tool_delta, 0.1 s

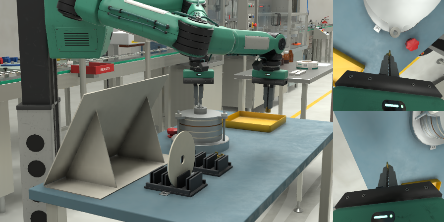R 345 333 1717, -2 100 0, -88 -2 48, 3. L 115 352 1871, -1 100 0, -100 -1 2, 3. Base. Camera 477, 0 20 98, 100 0 0

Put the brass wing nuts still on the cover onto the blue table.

R482480549502500510497 L492500546501500494497 B500500500
